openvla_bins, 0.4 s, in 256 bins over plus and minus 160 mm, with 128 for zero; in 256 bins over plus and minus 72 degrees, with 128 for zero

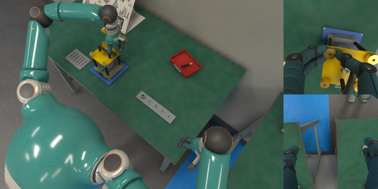R 202 223 739, 2 44 90, -76 -57 30, 126, tips 0 -75 146, 12 74 147, -12 74 147. L -127 -219 1031, 3 45 89, -58 74 -35, 15, tips 0 16 145, 12 -15 146, -12 -16 146. Base. Camera 968, -2 -46 -89

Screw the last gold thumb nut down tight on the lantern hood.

128 128 128 128 128 128 255 128 128 128 128 128 128 128 128 128 128 128 127 128 127 125 28 128 139 132 128 120 131 128 120 131 128 128 128
